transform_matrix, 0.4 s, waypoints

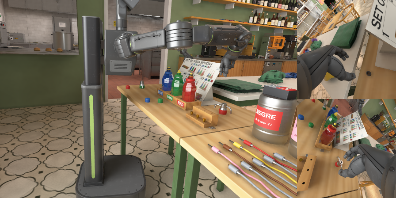R 542 -300 992, 0 0 -100, 26 97 0, 36, tips 12 15 105, 20 64 105, 5 63 105, -8 34 55, -18 33 50. L 639 433 945, 0 0 -100, -90 44 0, 50, tips 12 -8 104, 20 -70 105, 5 -71 105, -8 -34 55, -18 -33 50. Base. Camera 10 -1185 1123, 17 94 -28, 98 -17 5
right matrix: -0.967 0.256 0.002 0.542 0.256 0.967 0.001 -0.300 -0.002 0.001 -1.000 0.992; gripper: 0.036; thumb: 0.012 0.015 0.105; index: 0.020 0.064 0.105; middle: 0.005 0.063 0.105; ring: -0.008 0.034 0.055; little: -0.018 0.033 0.050
left matrix: -0.438 -0.899 -0.003 0.639 -0.899 0.438 -0.003 0.433 0.004 0.001 -1.000 0.945; gripper: 0.050; thumb: 0.012 -0.008 0.104; index: 0.020 -0.070 0.105; middle: 0.005 -0.071 0.105; ring: -0.008 -0.034 0.055; little: -0.018 -0.033 0.050
base: 0.000 0.000 0.000

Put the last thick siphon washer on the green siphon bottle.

right thumb: 0.013 0.015 0.105; ring: -0.008 0.033 0.055; little: -0.018 0.033 0.049
left matrix: -0.438 -0.899 -0.001 0.639 -0.899 0.438 -0.002 0.433 0.003 0.000 -1.000 0.801
